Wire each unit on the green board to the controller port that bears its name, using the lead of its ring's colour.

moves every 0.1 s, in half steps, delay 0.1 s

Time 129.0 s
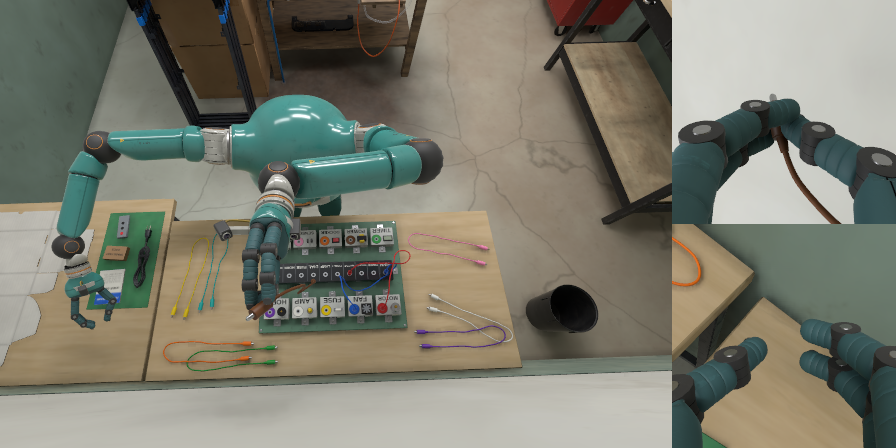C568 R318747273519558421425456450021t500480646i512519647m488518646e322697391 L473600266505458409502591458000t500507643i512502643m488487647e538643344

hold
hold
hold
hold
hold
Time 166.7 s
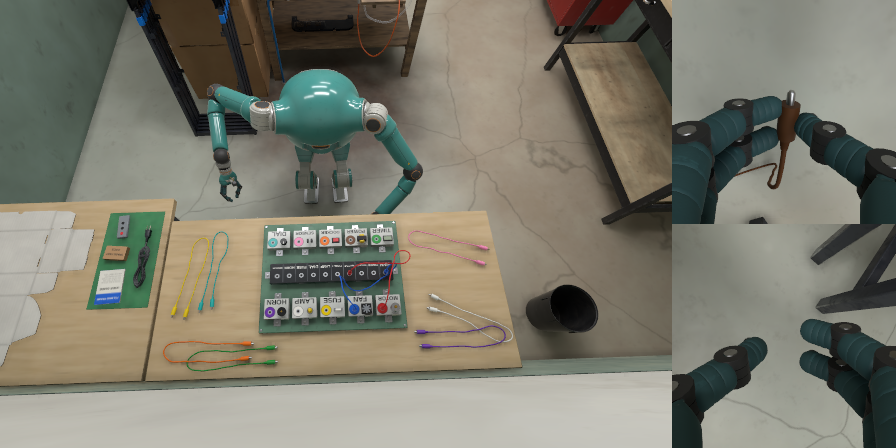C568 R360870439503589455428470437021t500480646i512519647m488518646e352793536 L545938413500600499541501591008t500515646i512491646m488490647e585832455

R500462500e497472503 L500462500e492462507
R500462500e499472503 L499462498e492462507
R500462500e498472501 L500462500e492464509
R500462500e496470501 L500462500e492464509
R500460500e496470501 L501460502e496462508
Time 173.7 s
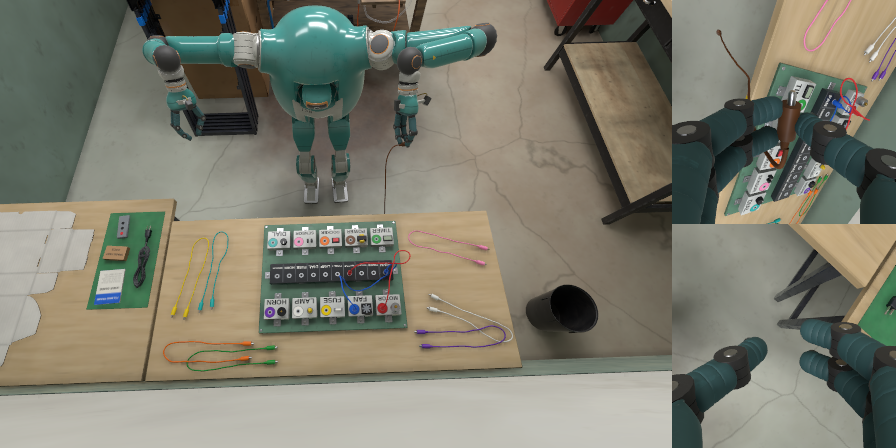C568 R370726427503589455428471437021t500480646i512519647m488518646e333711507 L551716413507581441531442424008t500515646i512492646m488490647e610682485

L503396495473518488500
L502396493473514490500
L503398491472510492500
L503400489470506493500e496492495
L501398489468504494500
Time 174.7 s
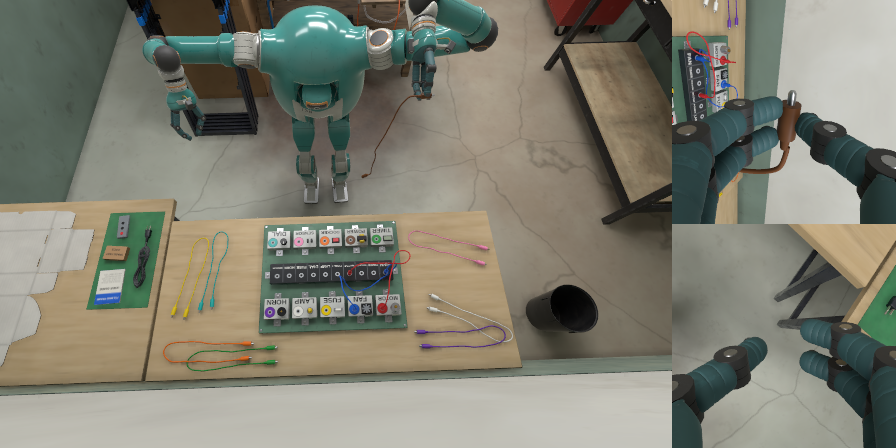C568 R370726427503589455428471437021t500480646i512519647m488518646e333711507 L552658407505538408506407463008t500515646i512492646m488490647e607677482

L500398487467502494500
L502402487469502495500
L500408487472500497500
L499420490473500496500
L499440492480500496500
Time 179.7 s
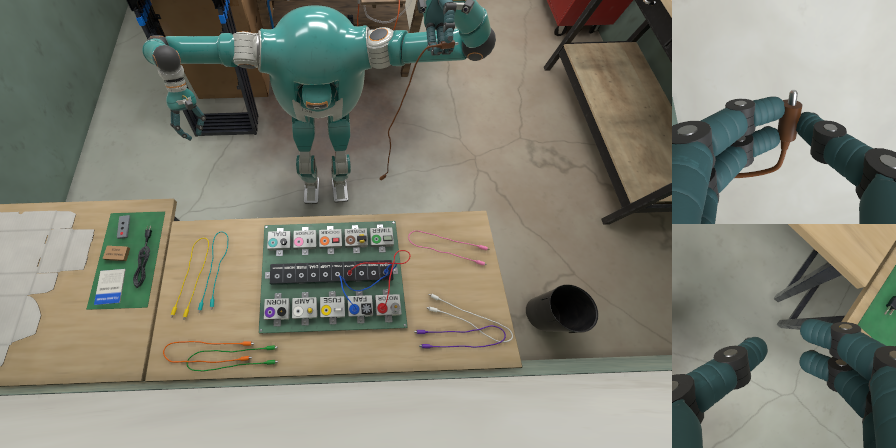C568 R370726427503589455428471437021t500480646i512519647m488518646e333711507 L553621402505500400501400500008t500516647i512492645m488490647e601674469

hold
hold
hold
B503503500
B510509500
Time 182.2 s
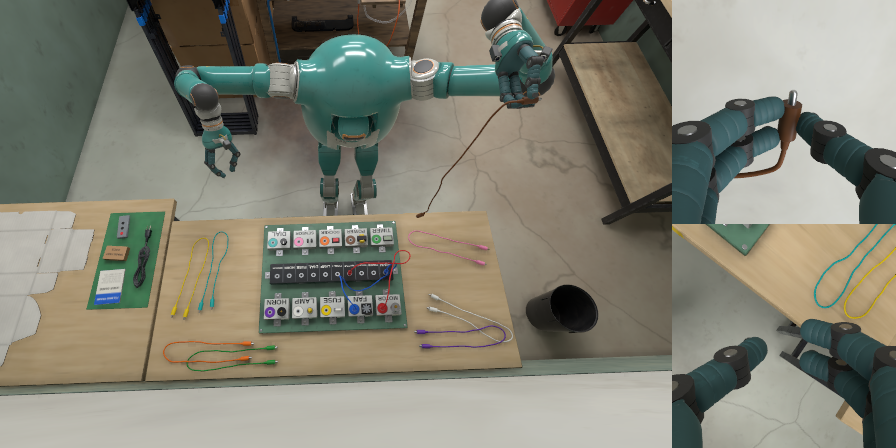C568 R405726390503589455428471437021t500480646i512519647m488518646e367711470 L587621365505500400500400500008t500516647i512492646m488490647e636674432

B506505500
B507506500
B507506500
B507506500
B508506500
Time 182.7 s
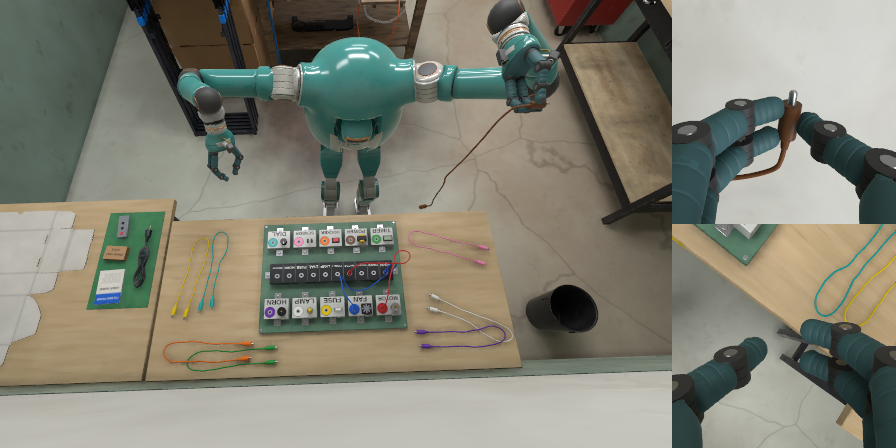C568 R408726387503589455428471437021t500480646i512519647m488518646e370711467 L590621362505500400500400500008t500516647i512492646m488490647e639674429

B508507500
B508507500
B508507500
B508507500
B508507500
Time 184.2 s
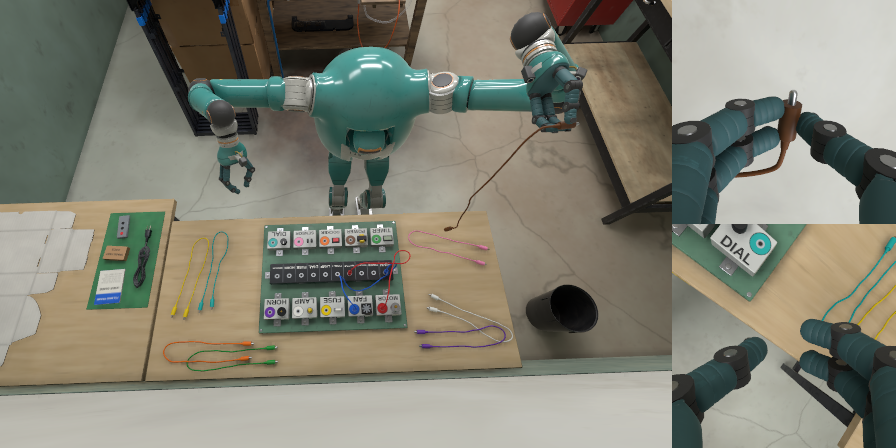C568 R418726375503589455428471437021t500480646i512519647m488518646e381711456 L601621350505500400500400500008t500516647i512492646m488490647e649674418

B502502500
B502501500
hold
hold
B500501500
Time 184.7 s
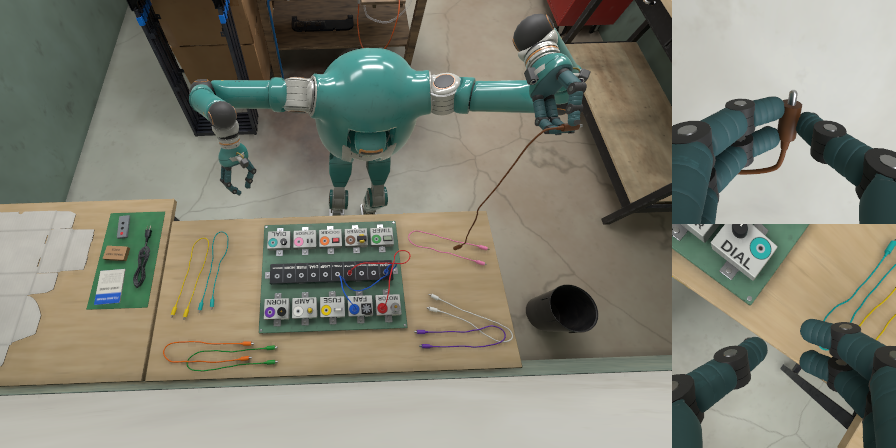C568 R419726374503589455428471437021t500480646i512519647m488518646e381711455 L601621349505500400500400500008t500516647i512492646m488490647e650674416

hold
B501501500
hold
B502501500
B502502500
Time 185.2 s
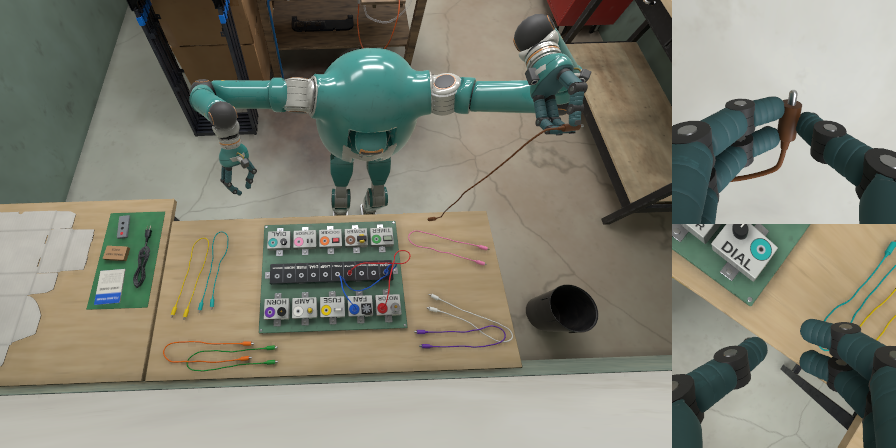C568 R420726374503589455428471437021t500480646i512519647m488518646e382711454 L602621349505500400500400500008t500516647i512492646m488490647e651674416

B502502500
B502502500
B503502500
B503503500
B503503500
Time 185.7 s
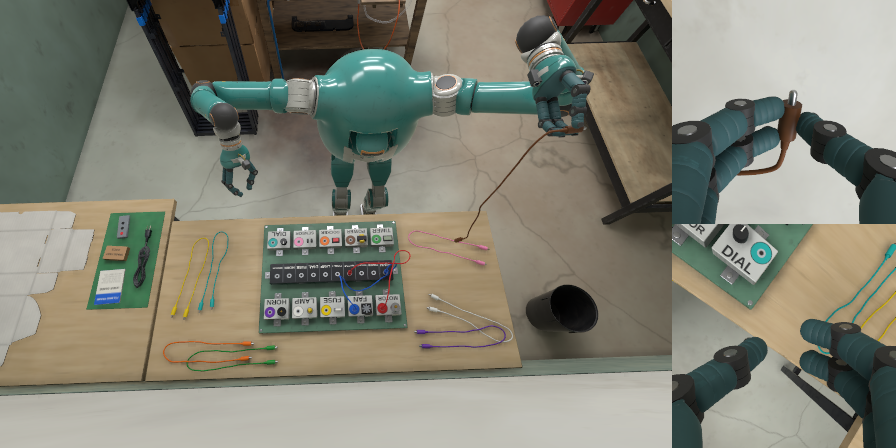C568 R421726373503589455428471437021t500480646i512519647m488518646e383711453 L603621348505500400500400500008t500516647i512492646m488490647e652674415

B503503500
B504503500
B504503500
Lt500482492i500512495m500509497 B504503500
B504503500
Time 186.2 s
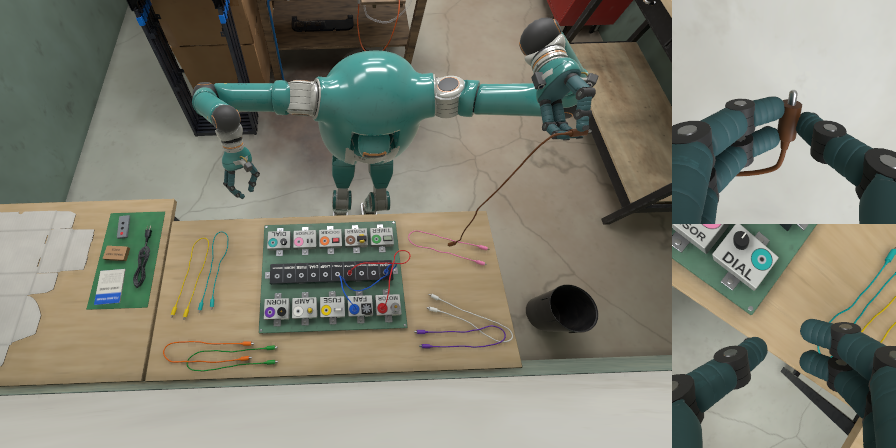C568 R422726371503589455428471437021t500480646i512519647m488518646e385711451 L604621346505500400500400500008t500516647i512492646m488490647e653674413

B504503500
B504503500
Li500513494m500511496 B504504500
B504504500
B504504500
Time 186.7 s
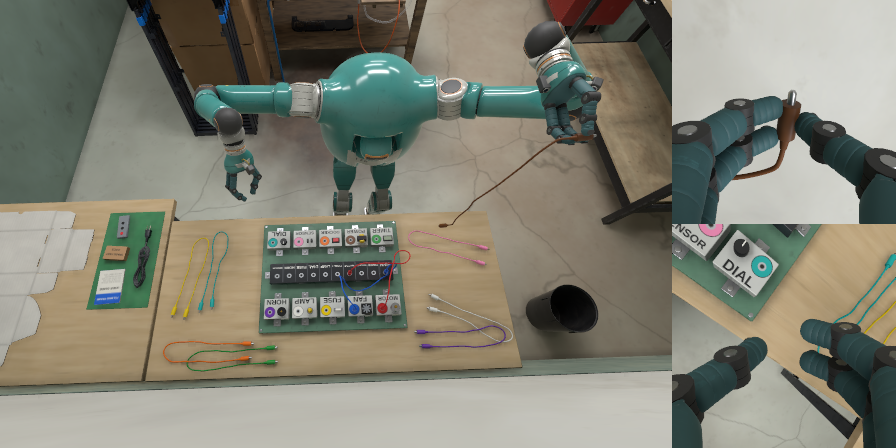C568 R424726369503589455428471437021t500480646i512519647m488518646e387711449 L606621344505500400500400500008t500515646i512491646m488489647e655674411

B504503500
B504503500
B504503500
B503503500
B503503500
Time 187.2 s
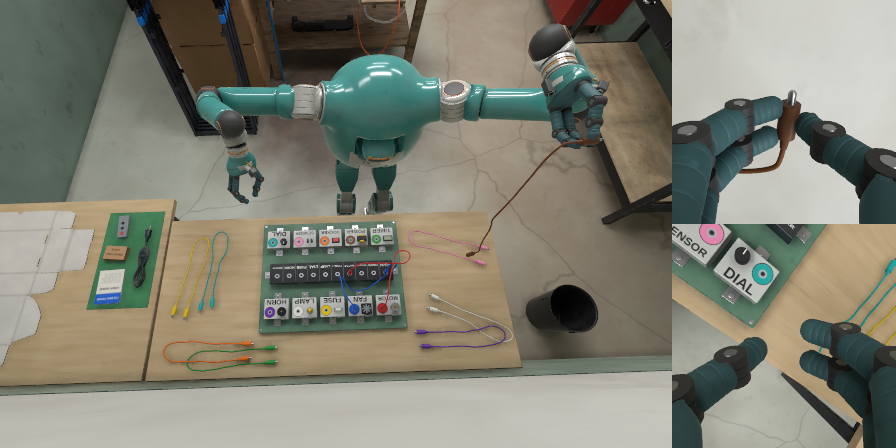C568 R426726367503589455428471437021t500480646i512519647m488518646e389711447 L608621342505500400500400500008t500515646i512492646m488489647e657674409

B504503500
B504503500
B503503500
B502502500
B502502500
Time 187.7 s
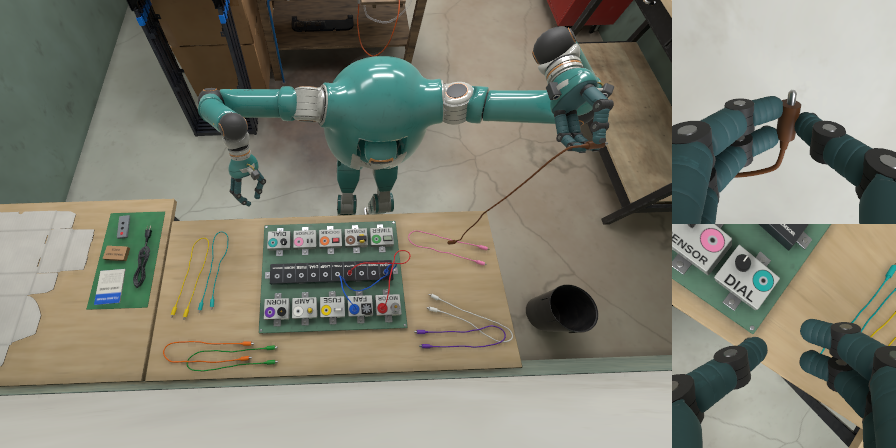C568 R428726365503589455428471437021t500480646i512519647m488518646e390711445 L610621340505500400500400500008t500515646i512492646m488489647e659674407

B502502500
B502502500
B502502500
B502501500
hold
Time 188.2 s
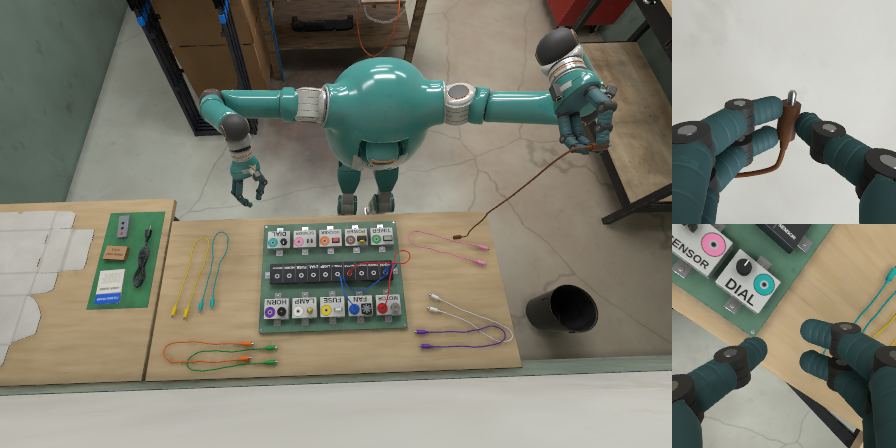C568 R429726364503589455428471437021t500480646i512519647m488518646e391711444 L611621339505500400500400500008t500515646i512492646m488489647e660674406

B501501500
hold
hold
hold
hold
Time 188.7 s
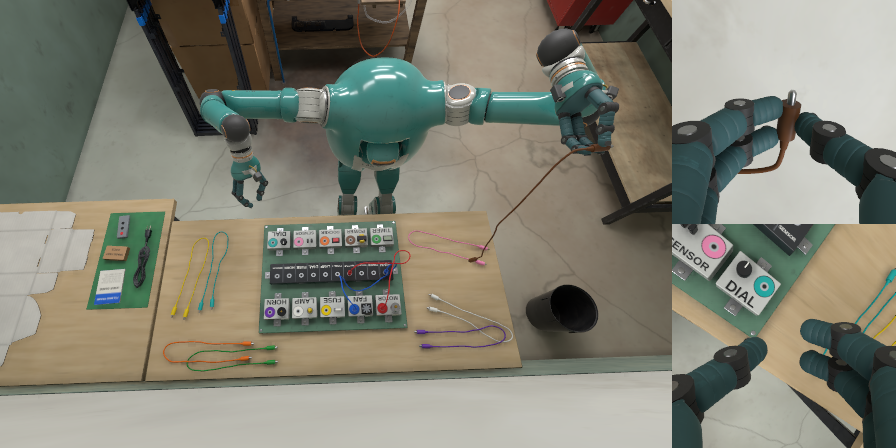C568 R430726363503589455428471437021t500480646i512519647m488518646e392711444 L612621338505500400500400500008t500515646i512492646m488489647e661674406

hold
hold
hold
hold
hold
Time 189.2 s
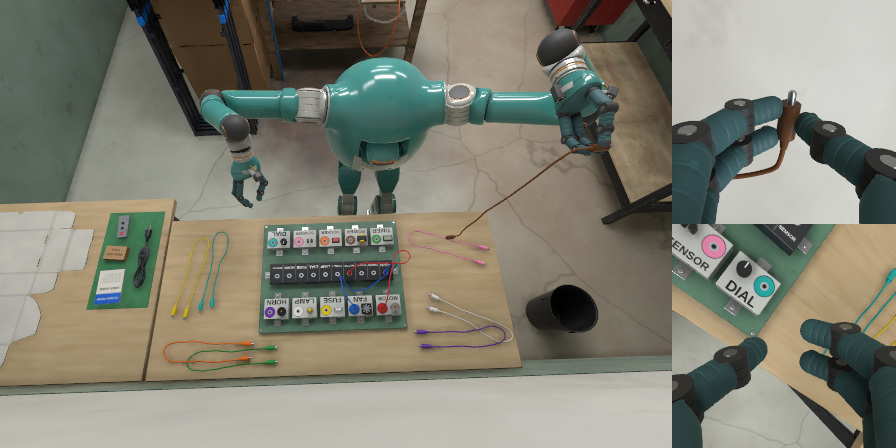C568 R429726363503589455428471437021t500480646i512519647m488518646e392711444 L612621338505500400500400500008t500515646i512492646m488489647e661674406

hold
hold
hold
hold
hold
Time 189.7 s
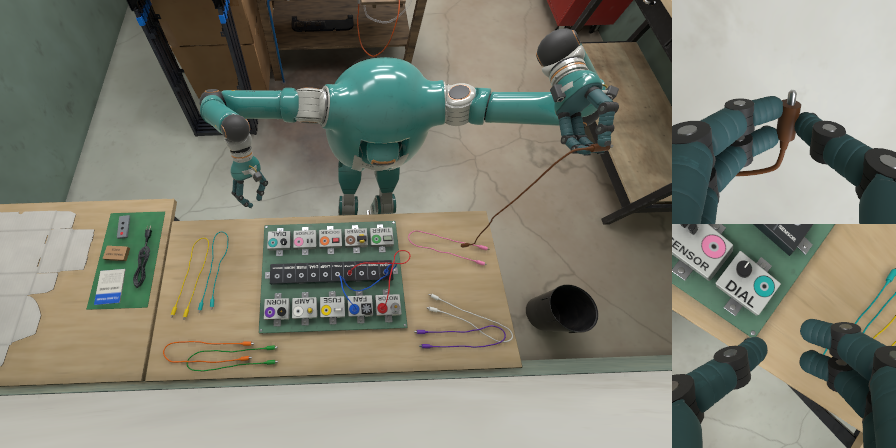C568 R429726363503589455428471437021t500480646i512519647m488518646e392711444 L612621338505500400500400500008t500515646i512492646m488489647e661674406

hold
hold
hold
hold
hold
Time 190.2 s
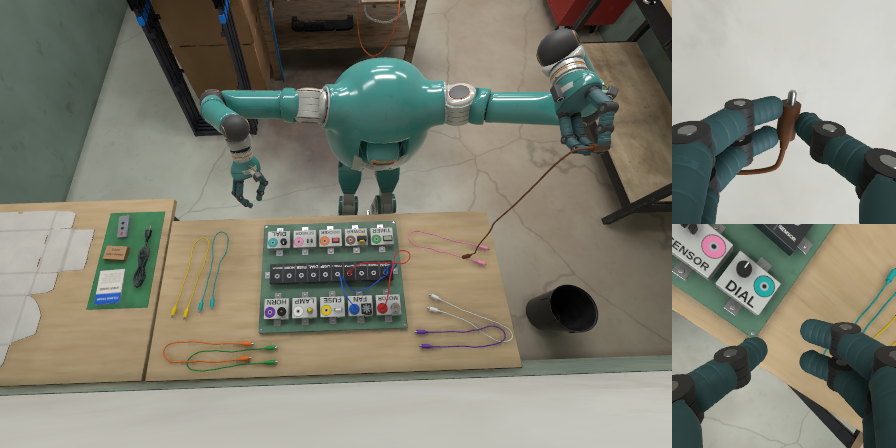C568 R429726363503589455428471437021t500480646i512519647m488518646e392711444 L612621338505500400500400500008t500515646i512492646m488489647e661674406

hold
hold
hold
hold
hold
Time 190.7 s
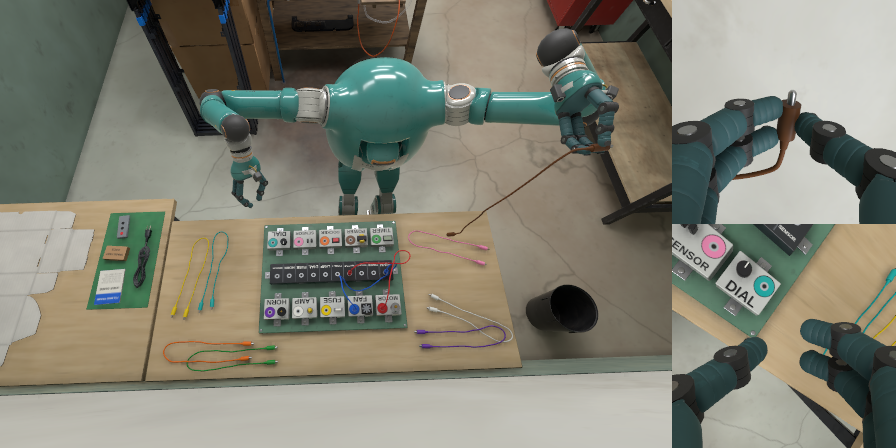C568 R429726363503589455428471437021t500480646i512519647m488518646e392711444 L612621338505500400500400500008t500515646i512492646m488489647e661674406

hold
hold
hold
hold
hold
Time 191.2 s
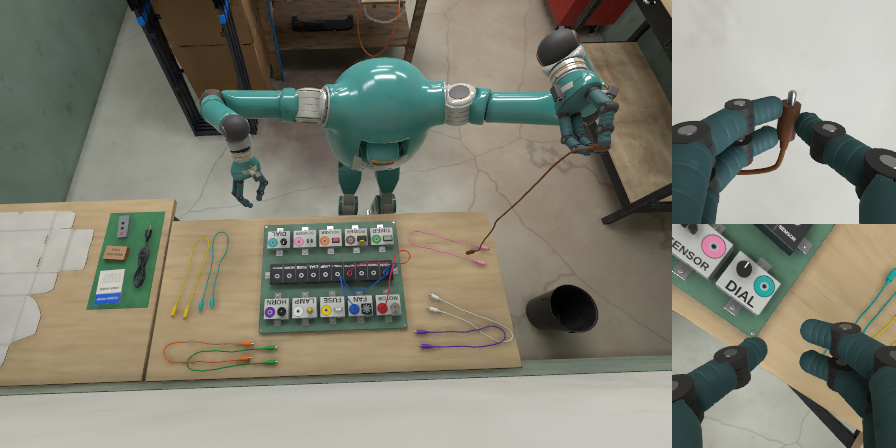C568 R429726363503589455428471437021t500480646i512519647m488518646e392711444 L612621338505500400500400500008t500515646i512492646m488489647e661674406

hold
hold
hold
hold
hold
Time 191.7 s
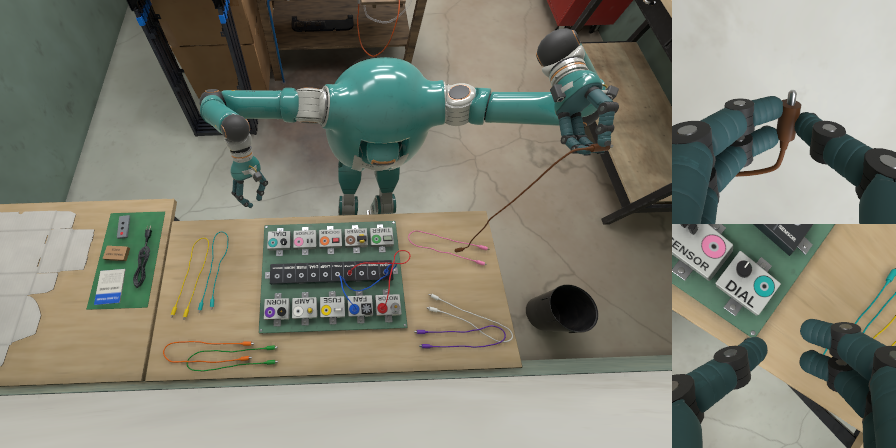C568 R429726363503589455428471437021t500480646i512519647m488518646e392711444 L612621338505500400500400500008t500515646i512492646m488489647e661674406

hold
Lt500484493m500512495
hold
hold
hold
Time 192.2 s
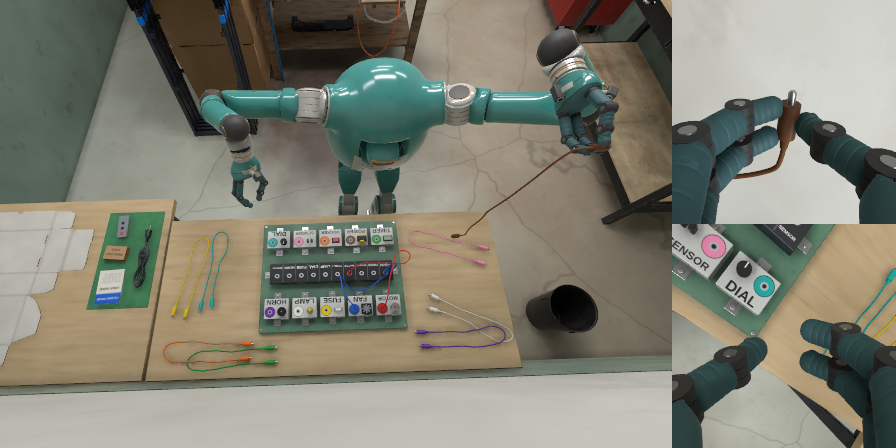C568 R429726363503589455428471437021t500480646i512519647m488518646e392711444 L612621338505500400500400500008t500515646i512492646m488490647e661674406

hold
hold
hold
hold
hold
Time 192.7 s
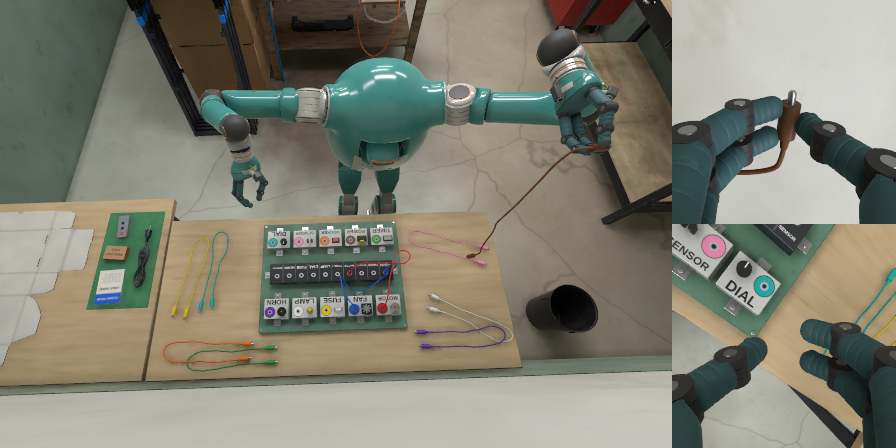C568 R429726363503589455428471437021t500480646i512519647m488518646e392711444 L612621338505500400500400500008t500515646i512492646m488490647e661674406

hold
hold
hold
hold
hold
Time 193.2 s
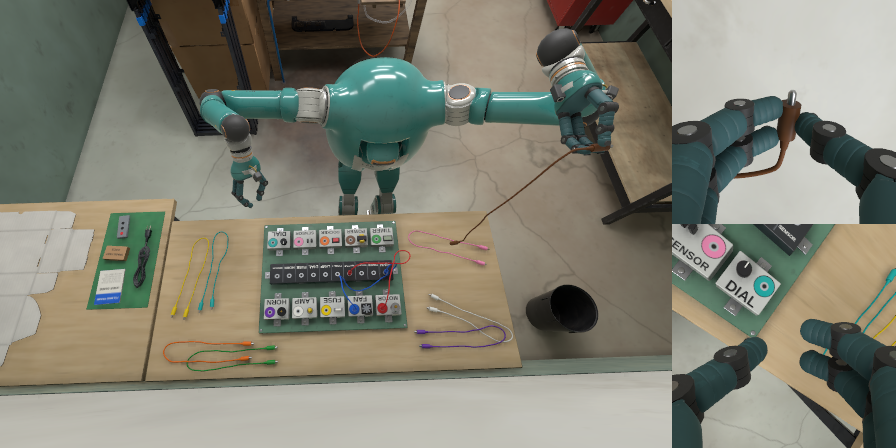C568 R429726363503589455428471437021t500480646i512519647m488518646e392711444 L612621338505500400500400500008t500515646i512492646m488490647e661674406

hold
hold
hold
hold
hold
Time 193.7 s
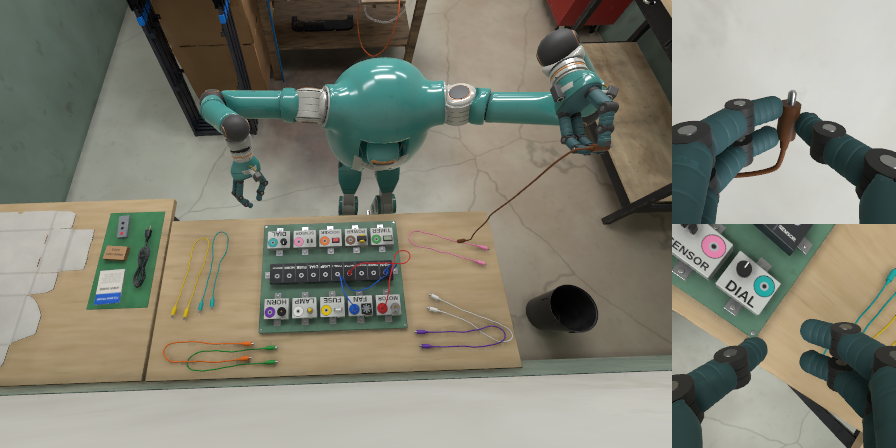C568 R429726363503589455428471437021t500480646i512519647m488518646e392711444 L612621338505500400500400500008t500515646i512492646m488490647e661674406

hold
L509506482502500499500
L516512465
L521516455504500501500
L523516455504500501500
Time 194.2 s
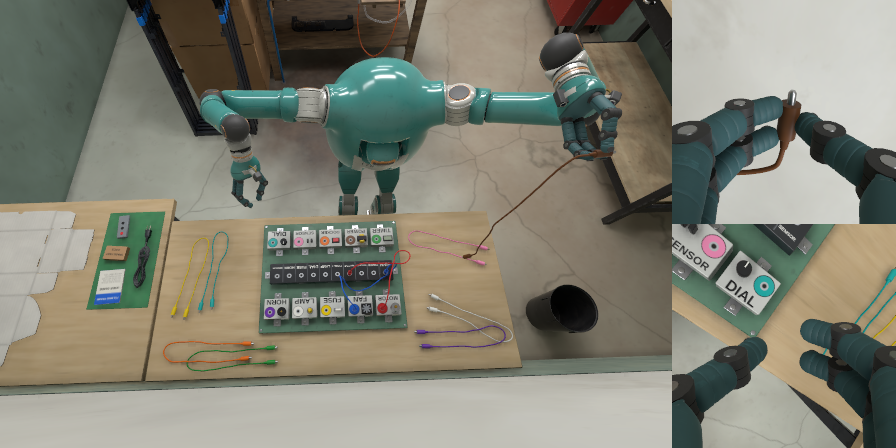C568 R429726363503589455428471437021t500480646i512519647m488518646e392711444 L613622335505501400500400499008t500515646i512492646m488490647e661675406

L520516453504500501500
L520516453
L520516453504500501500
L523518455
L519520456504500501500
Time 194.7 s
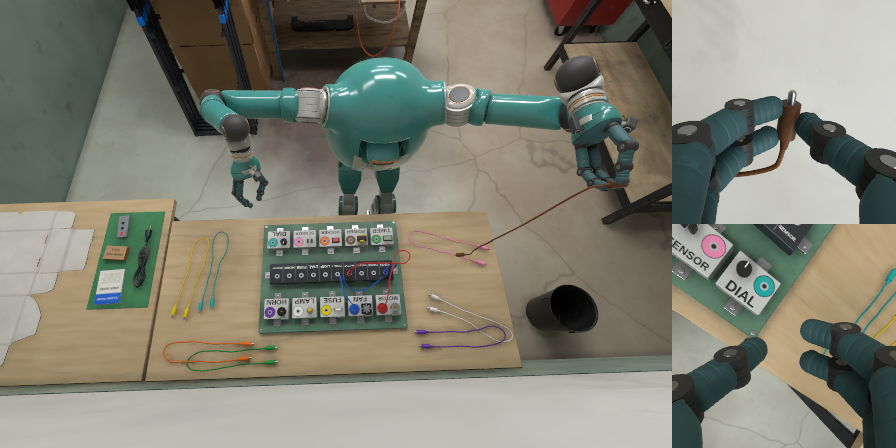C568 R429726363503589455428471437021t500480646i512519647m488518646e392711444 L620627322505505400500400495008t500515646i512492646m488490647e662678404

L517524456506500500500
L512532460511500501500
L508544468513500500500
L503554478515500501500
L496560489519500500500
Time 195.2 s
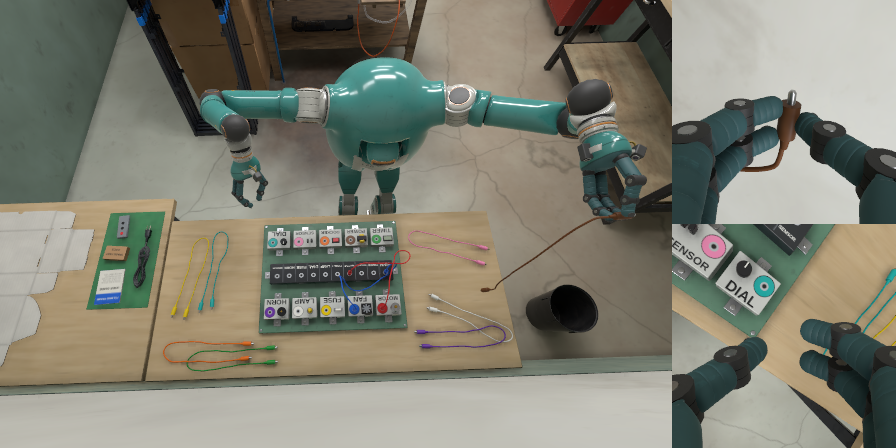C568 R429726363503589455428471437021t500480646i512519647m488518646e392711444 L624636311505513401501401487008t500515646i512492646m488490647e661681401

L490564495521500499500
L485564494519500500500
L479564494520500502500
L472564497521500501500
L459566497521500499500
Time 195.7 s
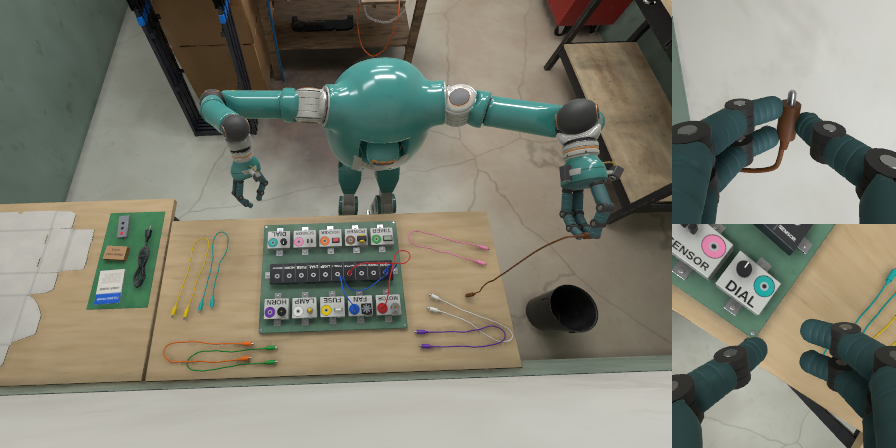C568 R429726363503589455428471437021t500480646i512519647m488518646e392711444 L622652309505529404501404471008t500515646i512492646m488490647e662684400

L448566496519500500500
L440564497519500500500
L438562497519500500500
L438562497519500500500
L438564497519500500500
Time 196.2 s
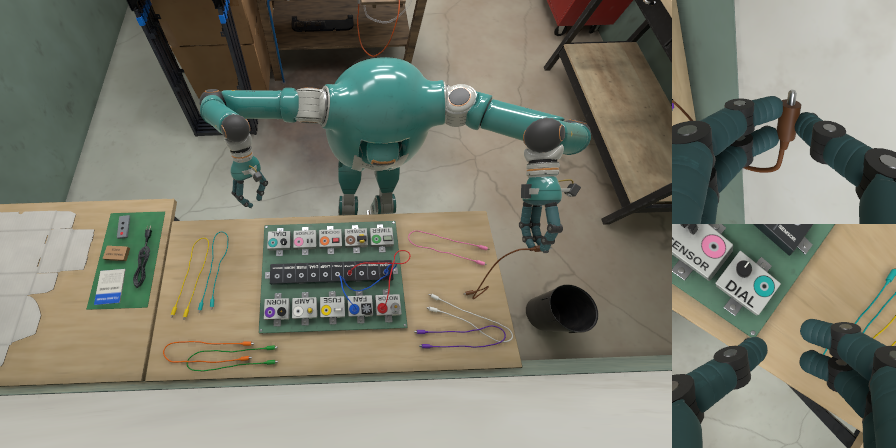C568 R429726363503589455428471437021t500480646i512519647m488518646e392711444 L607672308504548412502412452008t500515646i512492646m488490647e656686391

L440562497519500500500
L440562497520500502500
L437562495520500502500
L440564497519500500500
L444568502519500500500
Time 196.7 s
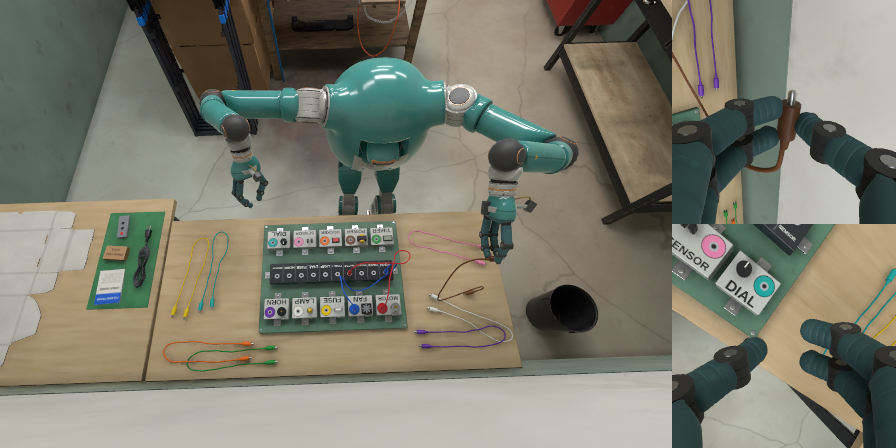C568 R429726363502589455428471437021t500480646i512519647m488518646e392711444 L590690307504563422503422437008t500515646i512492646m488490647e646689378

L450570508521502499500
L461574517525504498500
L472576524525504500500
L480578528527504499500
L483578531527504498500
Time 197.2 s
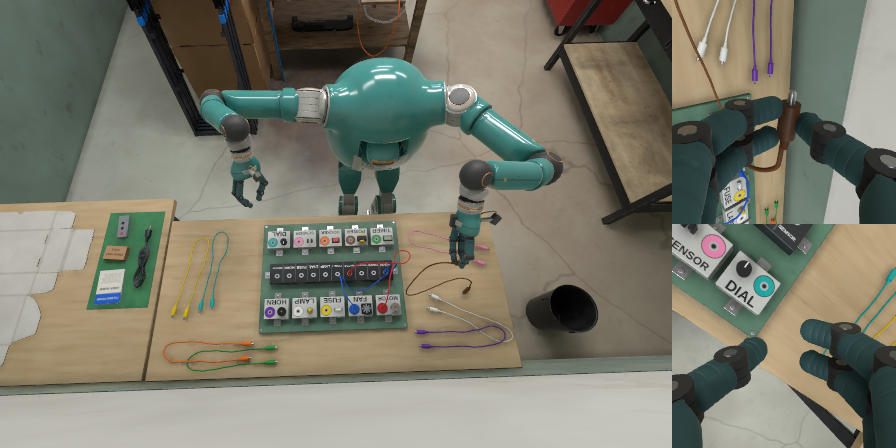C568 R429726363503589455428471437021t500480646i512519647m488518646e392711444 L577710310503578437502437422008t500515646i512492646m488490647e639695371

L483578531527504498500e494520494
L485578530527506499500e497506499
L492582528529506499500e503510501
L506580523527504499500
L522578516525504498500
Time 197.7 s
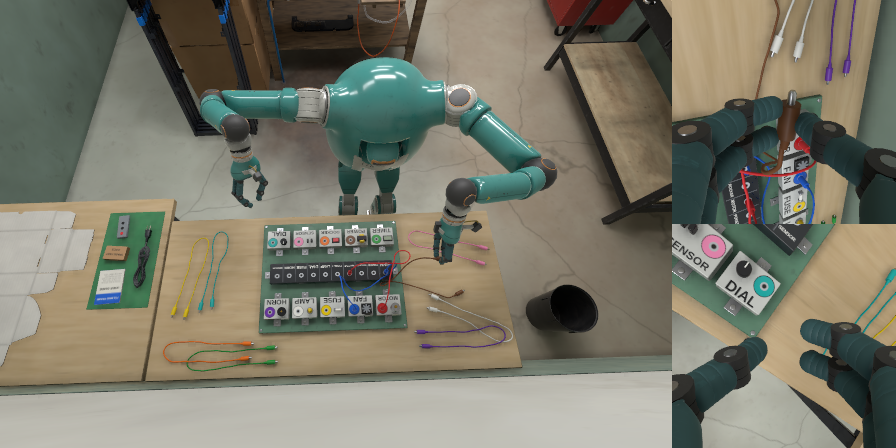C568 R429726363503589455428471437021t500480646i512519647m488518646e392711444 L573733319502592460497460408008t500515646i512492646m488490647e638700370

L540576508523506499500
L551570502521506501500
L557568500521504501500
L559566500519504500500
L558566498519506500500
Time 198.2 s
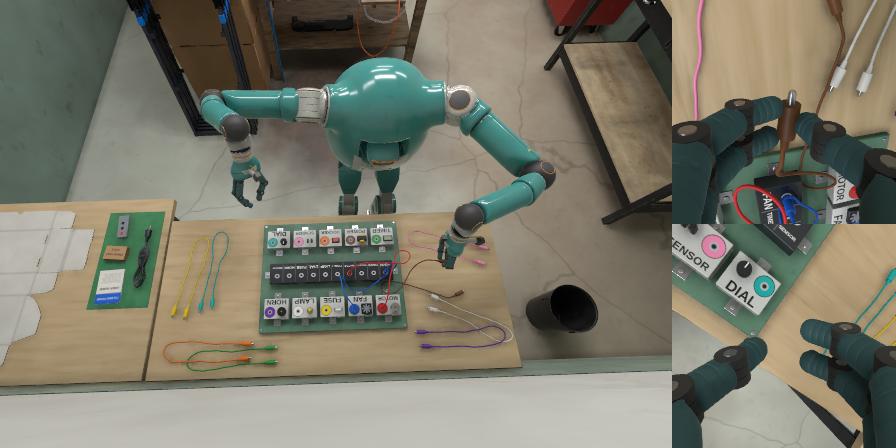C568 R429726363503589455428471437021t500480646i512519647m488518646e392711444 L584754322500598481493481402008t500515646i512492646m488490647e644709374

L556566498519506500500
L554564499517504501500
L544554498515502499500
L531544498510502499500
L517536501
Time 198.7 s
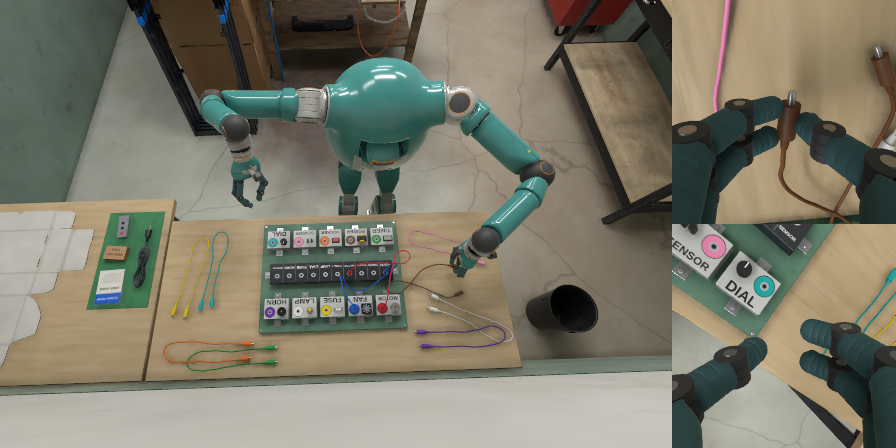C568 R430726363503589455428471437021t500480646i512519647m488518646e392711444 L599771322500600498489498401008t500515646i512491646m488490647e648716379

L509534501
L506530500
L504528501
L502516499
hold
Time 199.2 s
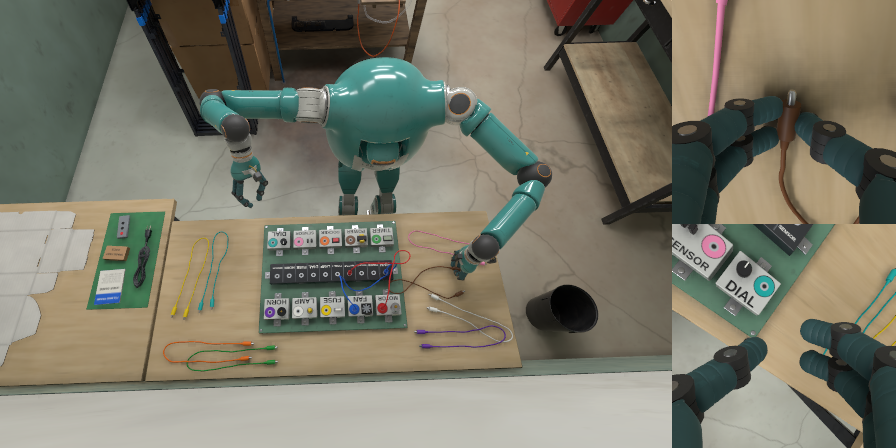C568 R429726363503589455428471437021t500480646i512519647m488518646e392711444 L602781323500600500488500401008t500515646i512491646m488490647e649720380

L500500500
L500500500
hold
L500502500
Lt500488495i500511495m500509496
L500502500t500496499i500504499m500503499
Lt500501500i500499500m500499500
Lt500502500i500498500m500498500
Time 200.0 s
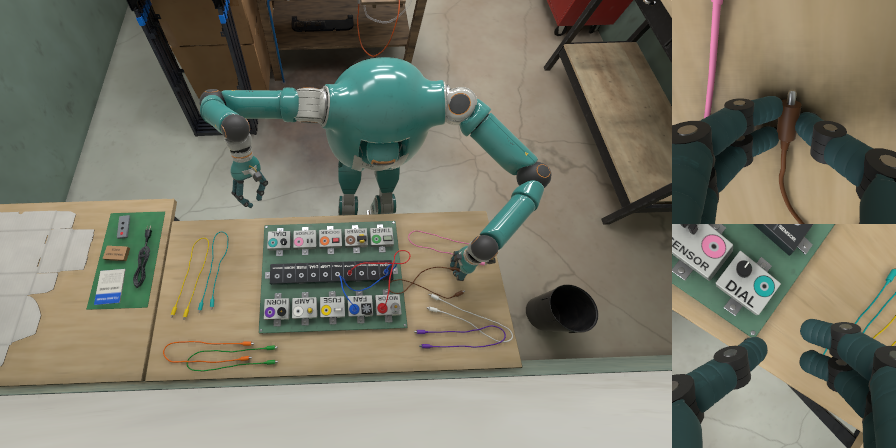C568 R429726363503589455428471437021t500480646i512519647m488518646e392711444 L602781323500600499488499401009t500516646i512491647m488489647e649720380

Lt500503500i500497500m500497500
Lt500504500i500496500m500496500
Lt500506500i500492500m500492500
Lt500506499i500494499m500493499
Li500496500m500494499
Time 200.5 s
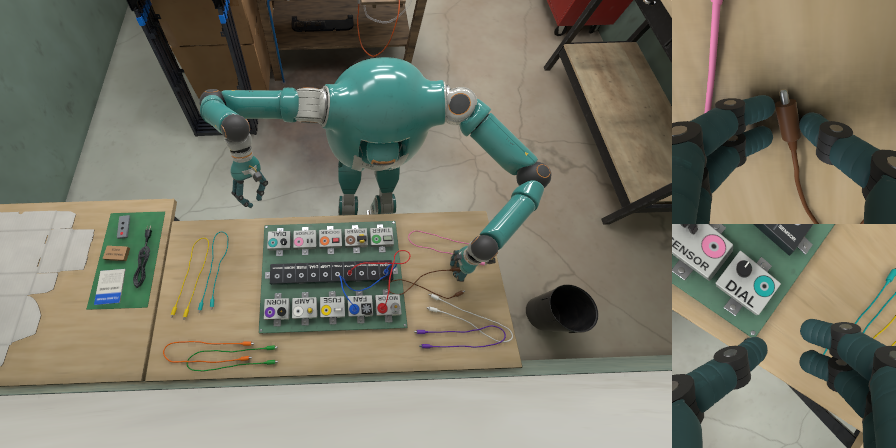C568 R429726363503589455428471437021t500480646i512519647m488518646e392711444 L602782323500600499488499401020t500520646i512484647m488484647e649720380

Lm500497499
L500498500m500501500
L500486500t500498500
L500472500t500496499i500503499m500502499
L500460500t500490497i500508497m500506498
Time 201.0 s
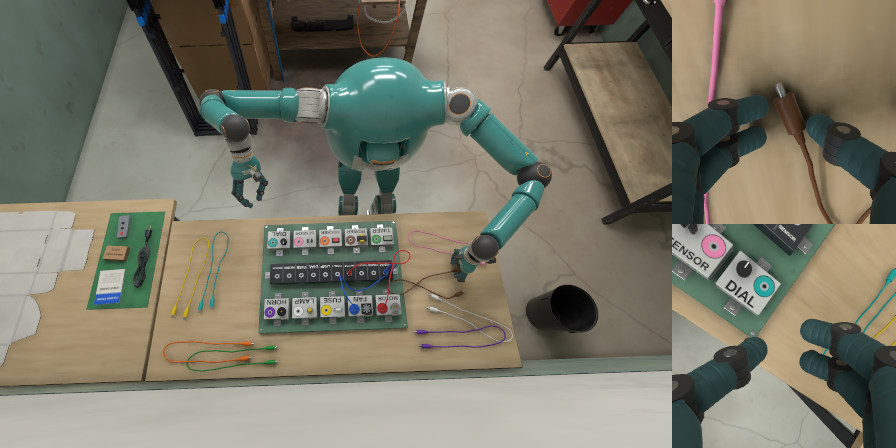C568 R429726363503589455428471437021t500480646i512519647m488518646e392711444 L602780323500600500488500401024t500523645i512482647m488481646e649720380

L500456500t500500501i500501500m500500501
L500458500t500496499i500502499m500503499e501474496
L500468500t500502502i500495502m500498502
L500482500i500496501m500498501
Lm500498501
